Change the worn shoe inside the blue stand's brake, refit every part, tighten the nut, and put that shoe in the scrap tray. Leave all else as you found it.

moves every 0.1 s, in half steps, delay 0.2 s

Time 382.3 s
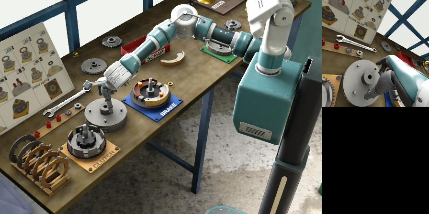C542 R459776561500600500457501590071t515489623i516604624m506545581r490540566l478539560e530707593

hold
R506498503500506500500t500509501i500495501
R517494516498516498500t500515502i500490502
R532488533497530495500t500515499i500488501
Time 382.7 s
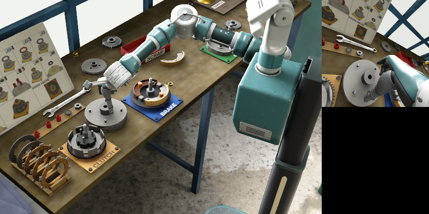C542 R459776561500600500459501591069t515490623i515604624m506543575r490540566l478539560e530707593

R549482554496544491500t500512494i500487495
R562480569494558487500t500511486i500489491
R572478581495566483500t501511484i500489484
R577480584496572479500t501510488i501489487e524482535
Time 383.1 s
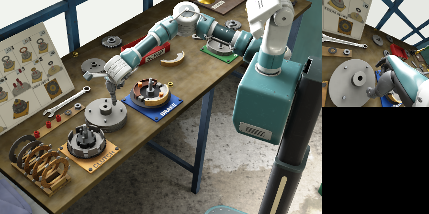C542 R468773571505600496486505599041t515509618i515586621m506543574r490540566l478539560e533706599

R579482587498572477500t501512494i501489492e525470529
R575490584500570478500t501510498i502490497e524464523
R570502579502566478500t501508499i501494499e519476518
R555518562503552482500t501506500i501495500e510488510
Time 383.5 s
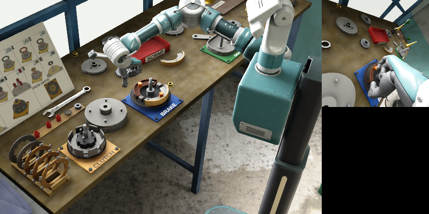C542 R483770588516598489535505594020t516522607i517572608m506543574r490540566l478539560e539701606

R532534535502530488500t500501500i500499500e498504500
R514536511501512494500t500501498i501492497m500501498r500500498l501501498e493514497
Rt500498500i500497500m500501500r499500500l501500500e494512497
R502506498t500501499i500497499r499500500
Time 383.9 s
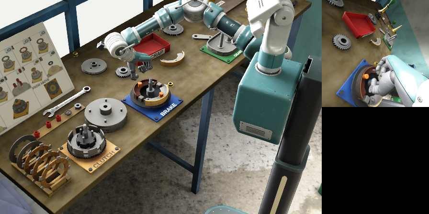C542 R491776597521597485557500582013t517527606i517567607m506543574r490540566l479539559e540700607

Rt501510497i501491497m500500499r500500499l500500499
Rt500501500i500500501m500500501r501500500l500501500
R501500496t500499501l500500501
R501510494i499505502r500500501l500500501
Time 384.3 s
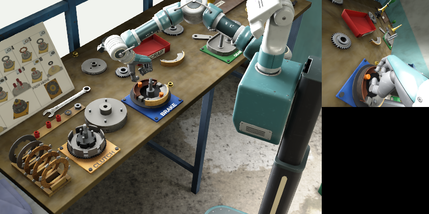C542 R491777597521597485557500582005t518532604i518560606m506543573r490540565l479539559e540701608

R500522492
R500530492
R499530494
R501528496
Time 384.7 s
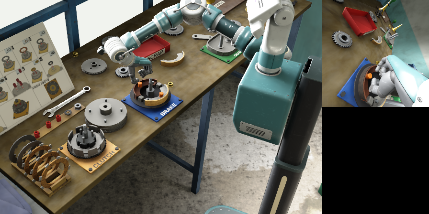C542 R491780597521597485557500582011t517528606i518565608m506544574r490540566l479539560e539703607

R502524498
R502516498
hold
hold
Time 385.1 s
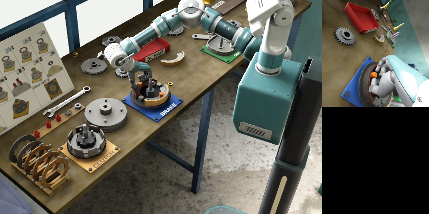C542 R491785596521597485557500582011t517528606i518565608m506544574r490540566l479539560e538706607

hold
Rt500505500i500495500
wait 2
Rt500501500i500495500
Rt501501499i501496498
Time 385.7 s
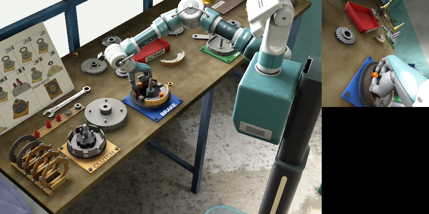C542 R491786596521597485557500582006t517532606i518562608m506543574r490540566l479539560e538706607

Rt502510494i503488493m500500497r500501498l500500498
Rt502519489i504481487r500500497l501500497
Rt502522487i504479485m500500497
Rt502522487i504477485m500500497r500500497l501501497
Rt503523486m500500497r500500497
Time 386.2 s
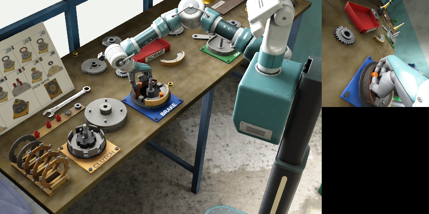C542 R491785596521597485557500582004t518533605i519560608m506544571r490540563l479539557e538706607

Ri505477484m500500497l500500498
Rm500500497r500500497l500500498
hold
Rm500500497r500501497l500501498
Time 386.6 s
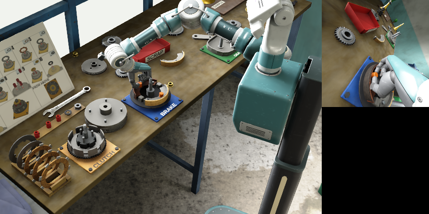C542 R491785597521597485557500582003t517533606i518560608m506544568r490540560l479540554e538706607

R501496496
R501492496m500500497l500501498
R501484496m500501498r499501499
R501476496
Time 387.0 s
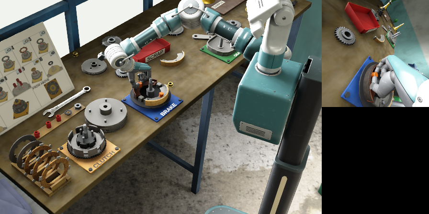C542 R491785597521597485557500582003t518534606i518560609m506544565r490541557l479541552e538706607

R501470496
R502476498i506476482r500501499l500501499
R500476500
R500476498
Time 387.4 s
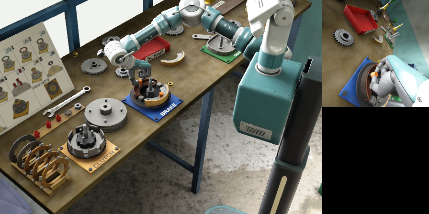C542 R491781596521597485557500582003t519534606i518560609m506545563r490542557l478541551e539703607

hold
R503494496
hold
hold
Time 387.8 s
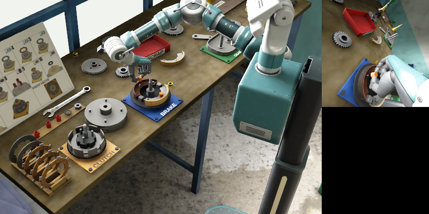C542 R491778596521597485557500582003t519534606i518560609m506545563r490542556l478542551e539702607

hold
R502480498t500520488i505478483m500501499r500501499
R508464502t499516491i504481487
R533460517t499512494i504485490
R565472535t499508496i503488492e552464547
R592492550t499506497i502490493
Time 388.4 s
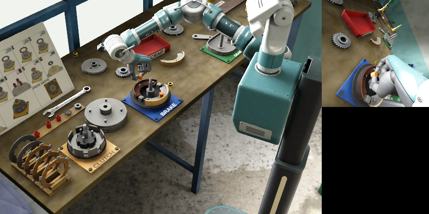C542 R492773597521597485557500582004t518534606i518560609m506545562r490543555l478542551e542698610

R605512557t499505497i502491494
R609528558t499504498i500492495
R607534559i502493496
R605540557t500503499
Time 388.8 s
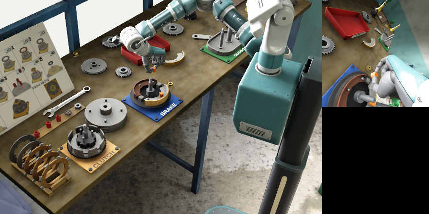C542 R510773608521597485557500582004t517533606i518560608m506546562r490543555l478542550e558694624

R603544555i501494496
R596552551t500502499e577520543
R585560545i500494497e572536540
R557564529m500499501r500500501e549550532
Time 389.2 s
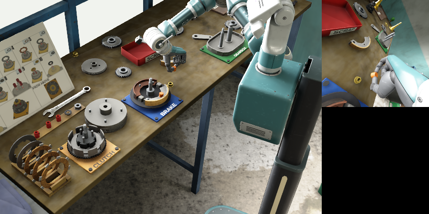C542 R531782620521597485557500582005t517533606i518560608m506546562r490543555l478542550e575697635

R532560514l501499501
R509546504
R502530498i501495497
hold
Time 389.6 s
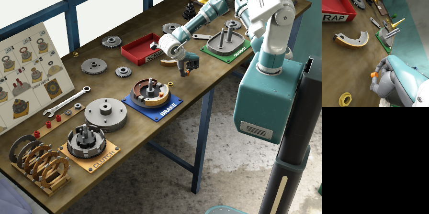C542 R541794626521597485557500582005t517533606i518560608m506545563r490543556l478542551e581705639

R503504496m500500501
hold
hold
R500498498
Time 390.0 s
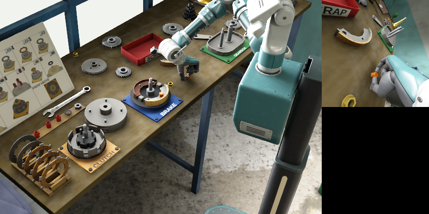C542 R541797626521597485557500582005t517533606i518560608m506545564r490543556l479541551e580706639

Rt500501500i500497499
Rt500500501i500499500
R500502498t500499500i500501500
R500504498t500498499i500502499e502512502
R500506498t500498499i500502499e507516505
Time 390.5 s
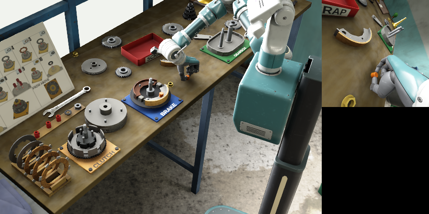C542 R541797626521597485557500582006t517532607i518560608m506545564r490543556l479541551e580706639

Rt500497500i500503500e509518506
Rt500496500i499505500m500499504r500499502l500499502
Rt500498500m500500506r500497504l500498505
R501498496m500500506r500498506
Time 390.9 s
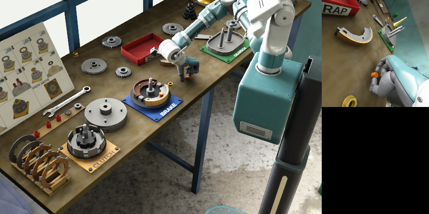C542 R541798626521597485557500582010t517529606i518563608m506545564r490543557l479541551e581709640

Rm500500506
Rl501500502
R500496498r500500502
R500480498m500500501r500500502l500500502
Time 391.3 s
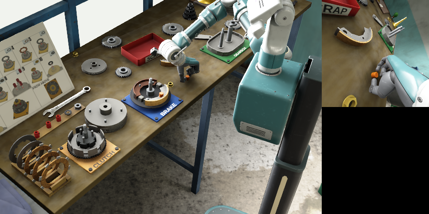C542 R541798626521597485557500582013t517527606i517567608m506544572r490541562l478539556e581709640

R500462498m500500501r500500502l500500502
R501452496r500500502
R503454496
R501470496
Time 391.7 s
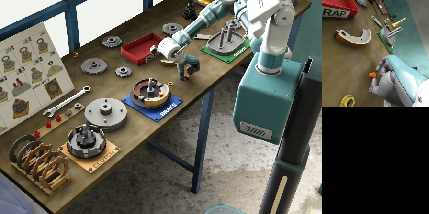C542 R541793626521597485557500582013t517527606i517567608m506544574r490541565l478539559e583707640

R500488498
hold
hold
hold
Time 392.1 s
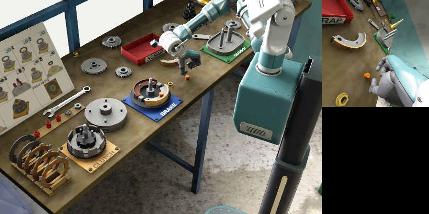C542 R541788626521597485557500582013t517527606i517567608m506543574r490540566l479539559e584705640

Rt501499501i500501502m500500501
Rt501493509i499508511m500501512
Rt502480517i501522517m499512533
Rt500469516i505532514m499541547
Rt498469508i504526506m500555537
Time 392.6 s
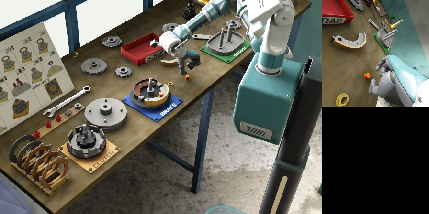C542 R541788626521597485557500582026t518520616i516577620m506544588r490540566l479539559e584705640

Ri504512500m501545519
Rt498491498i503505499m501528503
Ri503504499
hold
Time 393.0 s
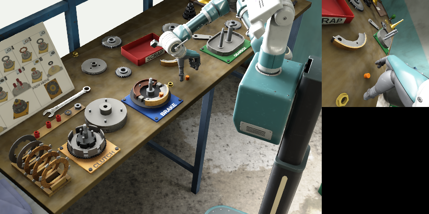C542 R541788626521597485557500582096t516490624i522602626m506600627r490540566l479539559e584705640

hold
hold
R499480496500498500500t500509501i500495501m500496499
R493460495500494502500t500515501i500489501m500490499
R474442485499482506500t499515501i500488501m500489500
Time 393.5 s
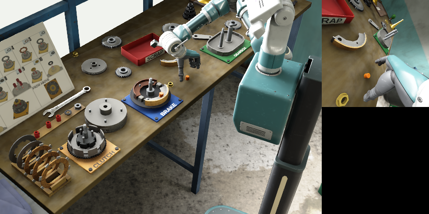C542 R541787626521597485557500582096t516490624i523604625m506605626r490540566l479539559e584705640

R454434475496466509500t499512500m500487500
R432432464495450513500t500513500i500492499m500487500
R420436460497440518500t500514500i500491499m500488500
R415442455499436518500t500514500i500490499m501488500
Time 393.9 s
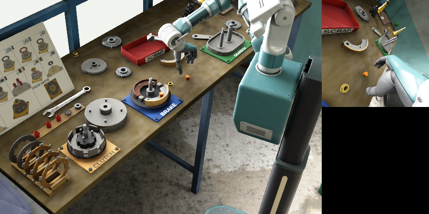C542 R533775622518598487538505592067t515508624i523591626m506589625r490540566l479539559e584699639

R413446455499434518500t500510500i500489500m501488500e481468484
R411450454499434516500t500509500i500488500m500488500e481470484
R411454454501432516500t500508500i500488500m500488500
R409460454503432517500t500502500i500488500m500493500
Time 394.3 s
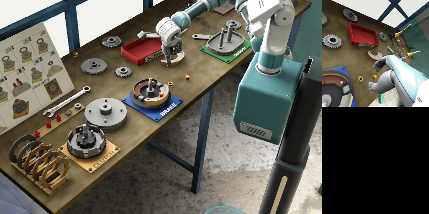C542 R515764614511599493493508599038t515522625i523577625m507574625r490540566l479539559e579693635

R411468456503432515500t500503500i500496500m500495500
R413490457504432513500t500503500i500496500m500497500
R420516460504438511500t500503499i500499500m500498500
R450556472502462509500t501507498i500496499m500497499r500500497l500500498
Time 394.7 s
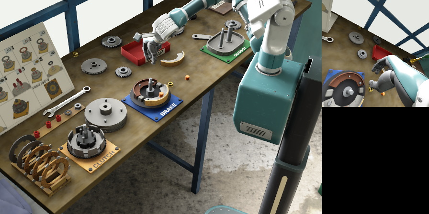C542 R496758605503600498447503585024t515527625i523567625m506566625r490540566l479539559e574691632

R482584488501486504500t500501500i501500500m500499500r500500501l500500501e477536502
R501584496500498502500t500503500i500499500m500498500r499500500l501500500
R502560498t500504499i500499500m500498499r500500498l501501498
R502530498t500498500i500499500m500501500r500500501l500500501
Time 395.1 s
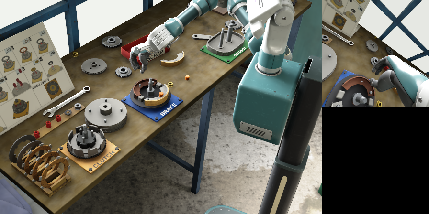C542 R489771602500600500433500574019t515531624i524565625m506564625r490540565l479539559e569697632

hold
Rr500500502l500500502
hold
hold
